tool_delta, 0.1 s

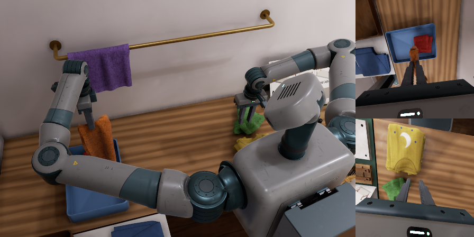R 301 1095 1011, -2 100 5, -97 0 -26, 30. L -339 954 857, 2 100 -6, -25 6 97, 8. Base. Camera 2099, 0 73 68, 100 0 0

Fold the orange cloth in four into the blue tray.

R500500500500500500500 L537505517500501500498 B500500500
